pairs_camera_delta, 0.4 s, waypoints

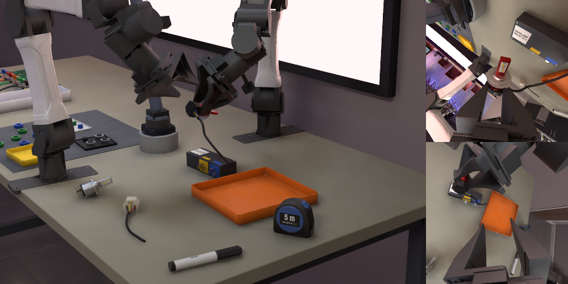R -58 -117 1486, 66 65 38, 73 -42 -54, 52. L -29 -79 1629, -78 62 9, 48 68 -55, 29. Camera 1441, -2 -95 -32

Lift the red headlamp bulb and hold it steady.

R: position x=+41 y=-28 z=+51 rotation rx=-4.9 ry=-13.3 rz=-3.1 | L: position x=+48 y=-30 z=-6 rotation rx=+2.0 ry=-11.7 rz=+10.2 grip=-10
